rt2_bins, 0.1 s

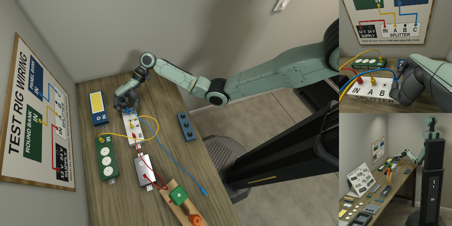R 606 349 50, -44 44 -79, 67 74 4, 1, tips 23 42 128, 24 69 131, 8 54 75, -13 52 67. Base. Camera 236 548 738, 27 -41 -87, -79 -62 5

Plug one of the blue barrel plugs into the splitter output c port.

0 128 128 128 128 128 128 254 128 129 127 128 127 127 128 128 128 128 128 128 128 128 128
